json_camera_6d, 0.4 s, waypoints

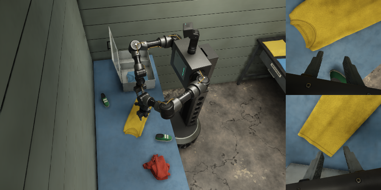R -26 -8 2020, 0 60 80, -84 43 -33, 45. L 6 198 1864, 0 60 80, 84 -43 33, 45. Base. Camera 1772, 0 -60 -80
{"right": {"position": [-0.026, -0.008, 2.020], "rotation": [0.544, 0.670, -0.505, -0.839, 0.432, -0.330], "gripper": 0.045}, "left": {"position": [0.006, 0.198, 1.864], "rotation": [-0.543, -0.674, 0.500, 0.839, -0.435, 0.326], "gripper": 0.045}, "base": [0.000, 0.000, 0.000]}

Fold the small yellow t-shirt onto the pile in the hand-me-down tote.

{"right": {"position": [-0.028, 0.019, 2.054], "rotation": [0.551, 0.667, -0.502, -0.834, 0.437, -0.336], "gripper": 0.045}, "left": {"position": [0.006, 0.222, 1.900], "rotation": [-0.551, -0.671, 0.496, 0.835, -0.440, 0.331], "gripper": 0.045}, "base": [0.000, 0.000, 0.000]}
